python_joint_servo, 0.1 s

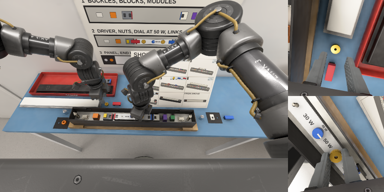R joints 94 -7 -113 110 -67 -4 -41, 369 12 927, 0 0 -100, 91 -40 0, 21. L joints 95 28 -119 110 -63 -4 78, 472 216 919, 0 0 -100, 100 -3 0, 32. Torso joints 810. Base. Head 0 57. Camera 120 0 1492, 54 0 -84, 0 -100 0
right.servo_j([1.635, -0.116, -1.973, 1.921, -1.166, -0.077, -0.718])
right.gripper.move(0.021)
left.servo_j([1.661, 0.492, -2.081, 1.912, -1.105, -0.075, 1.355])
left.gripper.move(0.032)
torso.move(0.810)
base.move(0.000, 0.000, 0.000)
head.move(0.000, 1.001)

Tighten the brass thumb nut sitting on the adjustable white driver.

right.servo_j([1.614, -0.105, -1.935, 1.919, -1.211, -0.082, -0.242])
right.gripper.move(0.012)
left.servo_j([1.665, 0.493, -2.079, 1.916, -1.108, -0.073, 1.358])
torso.move(0.808)
